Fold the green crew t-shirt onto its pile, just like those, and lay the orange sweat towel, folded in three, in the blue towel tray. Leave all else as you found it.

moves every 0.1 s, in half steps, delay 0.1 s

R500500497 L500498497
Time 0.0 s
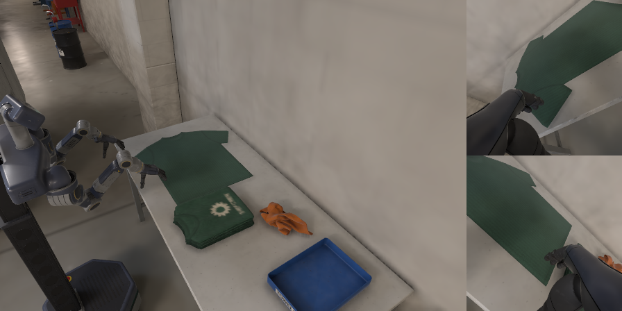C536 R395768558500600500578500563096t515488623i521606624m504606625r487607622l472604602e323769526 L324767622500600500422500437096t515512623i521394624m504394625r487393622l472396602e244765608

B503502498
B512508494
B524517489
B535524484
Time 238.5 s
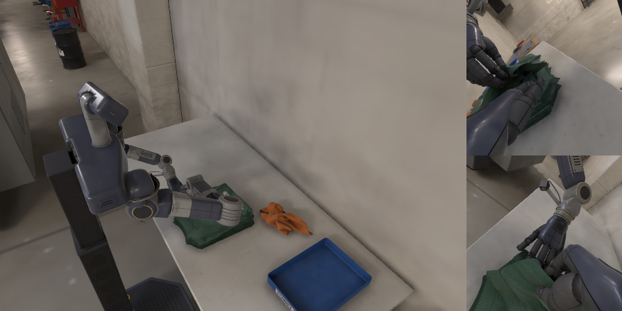C536 R442778530500600500453500588002t513539623i516556625m503555625r488550622l473551609e496705445 L424801550513597479450525583029t555396574i527356597m504347602r482355598l460377585e339725581

L496484502506500502500m501502502
L493480502506500502500m501501501
L488480509506500505500m500499499
L486482515506500505500
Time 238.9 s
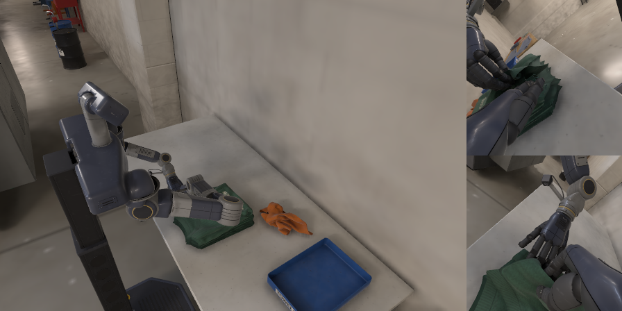C536 R442778530500600500453500588002t513539623i516556625m503555625r488550622l473551609e496705445 L422796552510598484449519584029t555396574i527356597m505348603r483355598l460377585e338721583

L484484518508500503500m499498498
L482488519506500502500r500500499e491476508
L482488519
L484488520502500501500
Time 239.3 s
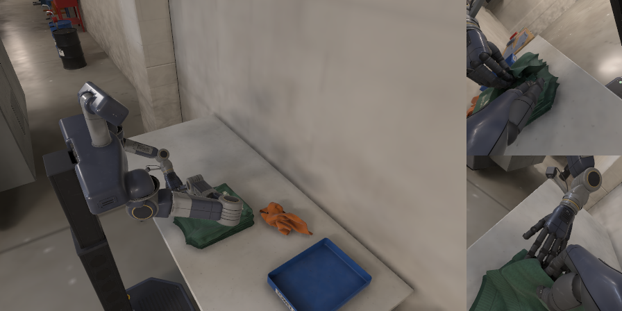C536 R443778530500600500453500588002t513539623i516556625m503555625r488550622l473551609e496705445 L419794557508599487449516585029t555396574i527356597m504347602r483356597l460377585e335716584

L484488520
L484488520502500501500
L484490520
L486492522
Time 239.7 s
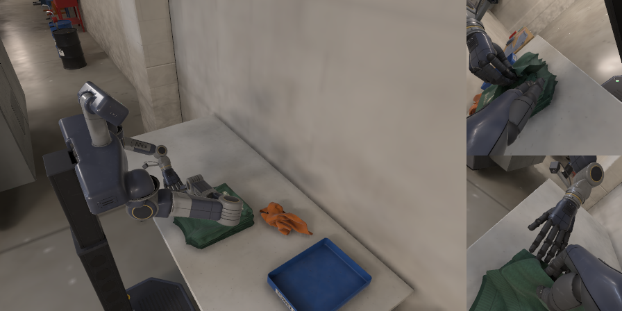C536 R442778530500600500453500588002t513539623i516556625m503555625r488550622l473551609e496705445 L416792562508599488449515585029t555396574i527356597m504347602r482355597l460377585e332714583

L486494522
L486496522502500501500
L486496522
L486496522e499490504
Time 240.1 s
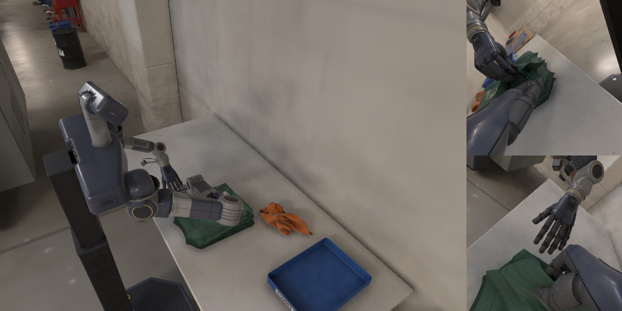C536 R442778530500600500453500588002t513539623i516556625m503555625r488550622l473551609e496705445 L412791568507599488449514585029t555396574i527356597m504347602r482355597l460377585e330713583

L487498523
L489500524
L489498524
L489498524
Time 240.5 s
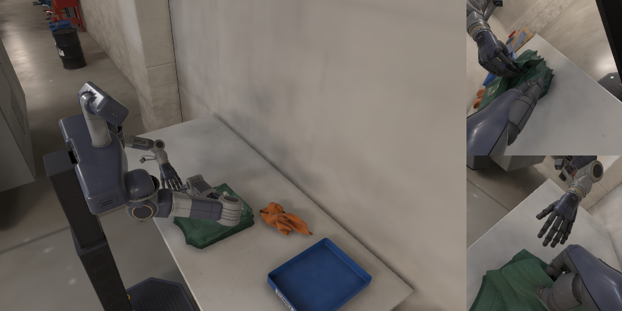C536 R442778531500600500453500588002t513539623i516556625m503555625r488550622l473551609e496705445 L410791573507599488449514585029t555396574i527356597m504346602r482355597l460377585e330712583

L488498521
L490498520
L493498515
L496498512
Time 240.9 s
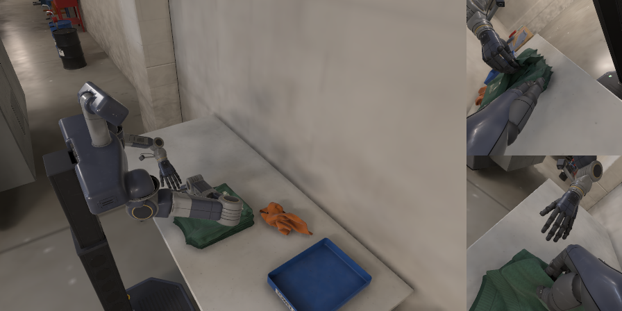C536 R442778530500600500453500588002t513539623i516556625m503555625r488550622l473551609e496705445 L408791578507599488449514585029t555396574i527356597m504346602r482355597l460377585e330712583

hold
hold
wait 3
L498500496
hold
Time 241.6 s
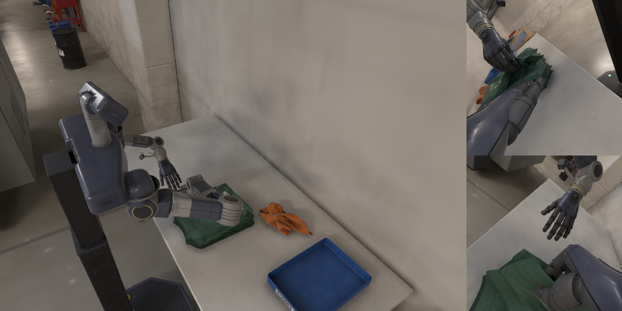C536 R442778531500600500453500588002t513539623i516556625m503555625r488550622l473551609e496705445 L408791578507599488449514585029t555396574i527356597m504346602r482355597l460377585e330712583

hold
hold
R498502499
R496506502
R493508505
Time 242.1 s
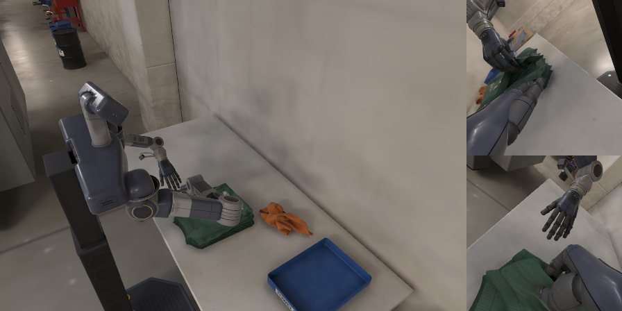C536 R442779531500600500453500588002t513539623i516556625m503555625r488550622l473551609e496706446 L408791578507599488449514585029t555396574i527356597m504346602r482355597l460377585e330712583

R489510507
R488514509
R490514510
R491512508
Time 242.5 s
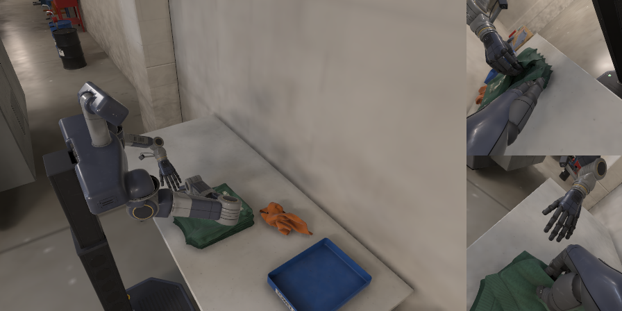C536 R440782533500600500453500588002t513539623i516556625m503555625r488550622l473551609e495709449 L408791578507599488449514585029t555396574i527356597m504346602r482355597l460377585e330712583

R491512508
R492510507
R493504505t506531485
R495500503t505524490i503484494m501493497r500501499l500502500
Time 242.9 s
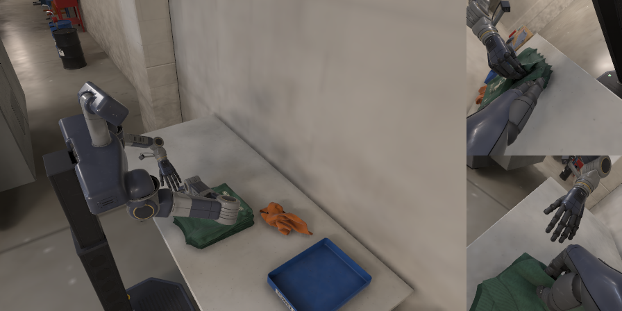C536 R439784536500600500453500588002t513539623i516556625m503555625r488550622l473551609e494710451 L408791578507599488449514585029t555396574i527356597m504346602r482355597l460377585e330712583

R496500505t503508498i504495498m501500499r500507500l499507500
R495498506t502493501i504506500m501507500r500512500l499513500
R495496506t501495501i503504500m501504500r500508500l500507500
R495496506t501486501i502512500m501511500r500511499l501512500
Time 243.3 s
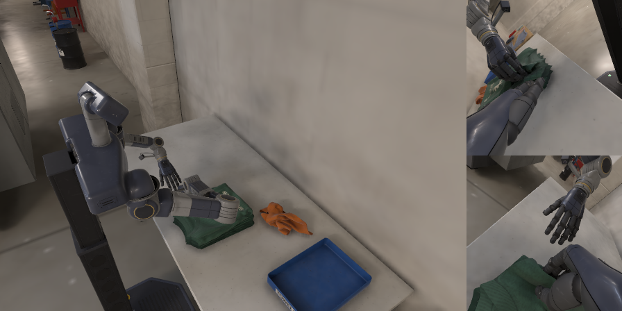C536 R438784537500600500453500588010t515535624i521559625m504560625r488560622l472561609e493711453 L408791578507599488449514585029t555396574i527356597m504346602r482355597l460377585e330712583

R493498505t500493501i501505500m500503500r500504500l501504500
R495498503t500489500i500510500m500510500r500510500l500510500
R496496505t500498500i499502500m500502500r500503500l500504500
R496496505t500491500i499510500m500510500r500510500l500511500
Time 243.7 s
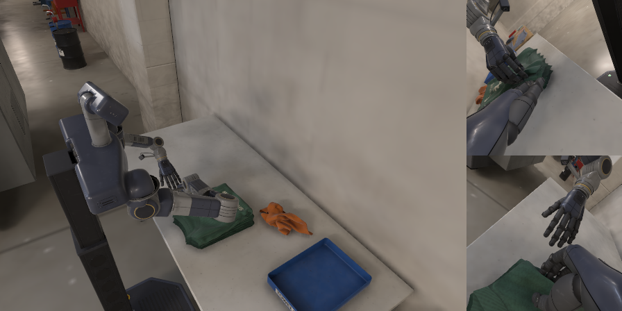C536 R437783539500600500453500588030t515524625i521569625m504569625r487569622l472570609e493711454 L408791578507599488449514585029t555396574i527356597m504346602r482355597l460377585e330712583

R495498506t500498500i500502500m500502500r500503500l500503500
R495498506t500491500i500510500m500510500r500510500l500509500
R495498503t500492500r500508500l500507500
R496498502t500493500i500507500m500507500l500507500
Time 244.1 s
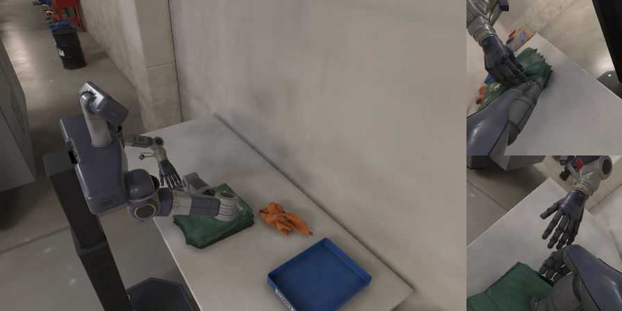C536 R436783540500600500453500588046t515517625i521578626m504578626r487578622l472580609e492711456 L408791578507599488449514585029t555396574i527356597m504346602r482355597l460377585e330712583

Re501492506
R500498497
hold
hold
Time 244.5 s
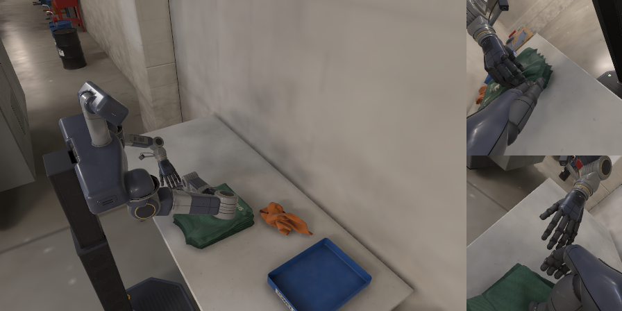C536 R436783541500600500453500588052t515513625i521580626m504580625r487581622l472582609e492710457 L408791578507599488449514585029t555396574i527356597m504346602r482355597l460377585e330712583

hold
R500490497
R498480496
R498472496
R499468494 L500498497
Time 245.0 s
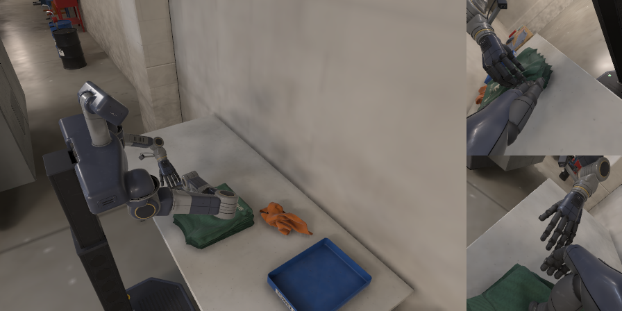C536 R436779541500600500453500588052t515513625i521580626m504580625r487581622l472582609e493709456 L408791578507599488449514585029t555396574i527356597m504346602r482355597l460377585e330712583

R501464493500502500500
R502462491500506500500
R505462487500508500500
R506466482500510500500e510482485
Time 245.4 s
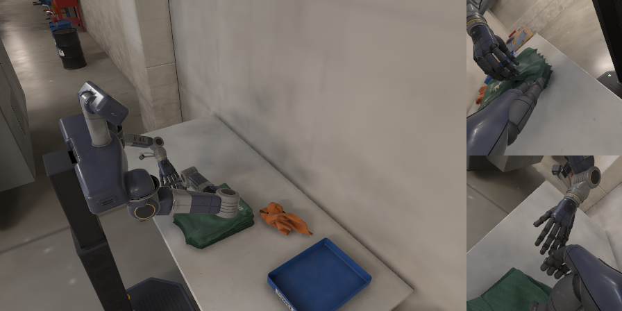C536 R436772539500600500456500590052t515513625i521580626m504580625r487581622l472582609e495705454 L408791578507599488449514585029t555396574i527356597m504346602r482355597l460377585e330712583

R510470480500512500500
R512474479500510500500
R512478479500508500500
R508484483
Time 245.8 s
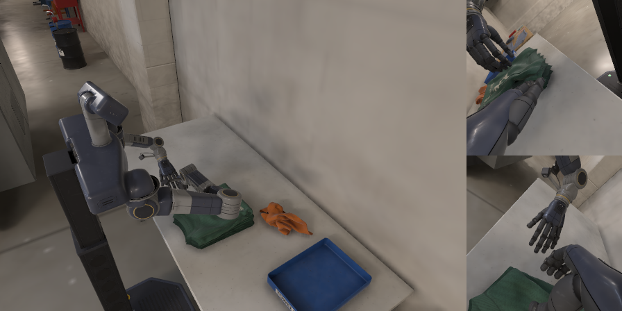C536 R439766535500600500463500593052t515513625i521580626m504580625r487581622l472582609e496703449 L408791578507599488449514585029t555396574i527356597m504346602r482355597l460377585e330712583

R503492490500502500500
R499498494
hold
hold
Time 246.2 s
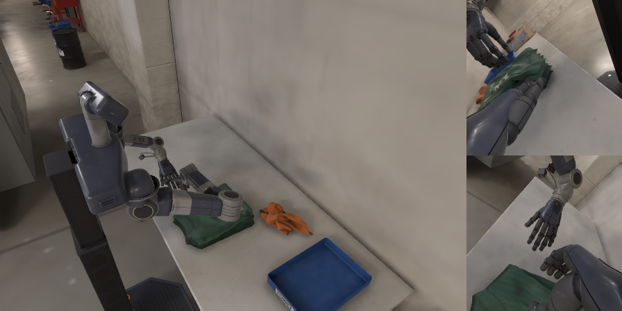C536 R439765534500600500464500593052t515513625i521580626m504580625r487581622l472582609e497702448 L408791578507599488449514585029t555396574i527356597m504346602r482355597l460377585e330712583

R512496491500506500500 L504492498
R525492487500512500500t500499500i500501500m500501500r500501500l500501500 L511486499e510492510
R539488482502516501500 L518480496498500499500e513490513
R549486480504520501500l500502500 L522476494
